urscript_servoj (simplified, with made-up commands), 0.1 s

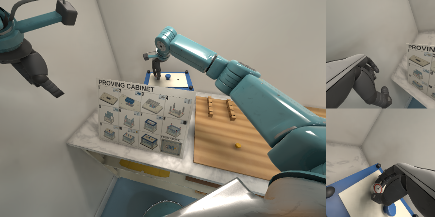R joints 92 27 -67 67 52 -78 41, 693 -210 196, -1 0 -100, 100 -9 -1, 26, tips 16 25 124, 25 66 126, 6 66 126. L joints 143 28 -102 111 95 -100 110, 458 140 344, 0 0 -100, -82 -58 0, 30, tips 16 -16 107, 16 -78 107, 6 -44 74. Torso joints 270. Base. Head -22 46. Camera 158 -30 506, 65 -26 -72, -37 -93 0
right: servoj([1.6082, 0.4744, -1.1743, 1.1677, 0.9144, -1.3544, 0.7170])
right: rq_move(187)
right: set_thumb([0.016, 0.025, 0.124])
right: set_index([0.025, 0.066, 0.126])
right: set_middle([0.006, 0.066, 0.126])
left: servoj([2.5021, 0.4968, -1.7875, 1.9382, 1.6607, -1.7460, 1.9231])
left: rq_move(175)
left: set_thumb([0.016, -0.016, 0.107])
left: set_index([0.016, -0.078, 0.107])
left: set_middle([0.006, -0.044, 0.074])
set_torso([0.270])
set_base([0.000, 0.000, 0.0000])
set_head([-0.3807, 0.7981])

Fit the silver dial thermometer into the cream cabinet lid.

right: servoj([1.6121, 0.4820, -1.2049, 1.1718, 0.9285, -1.3338, 0.7307])
right: rq_move(226)
right: set_thumb([0.017, 0.044, 0.120])
right: set_index([0.022, 0.055, 0.123])
right: set_middle([0.006, 0.058, 0.123])
left: servoj([2.5029, 0.4969, -1.7870, 1.9382, 1.6612, -1.7466, 1.9229])
left: set_middle([0.006, -0.044, 0.073])
set_base([0.000, 0.000, -0.0001])
